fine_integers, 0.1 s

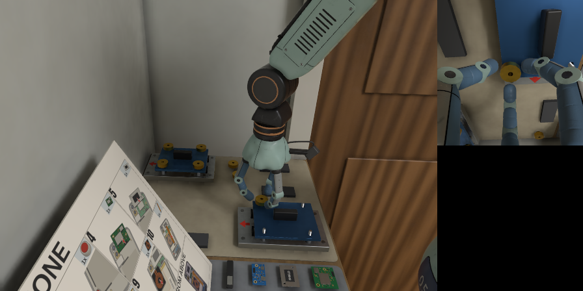R 377 -168 59, -1 0 -100, 54 84 0, 34, tips 0 -25 147, 22 12 147, -22 12 147. Base. Camera 448 419 519, 4 -86 -50, -100 -5 2
37677,-16779,5861,-8844,-30073,-44,3405,0,-2545,14698,2177,1205,14679,-2160,1209,14670,0,0,0

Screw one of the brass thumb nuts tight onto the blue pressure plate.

37678,-16771,5861,-1191,-31317,-28,3357,0,-2500,14637,2125,1189,14643,-2148,1256,14623,-8,-3,0
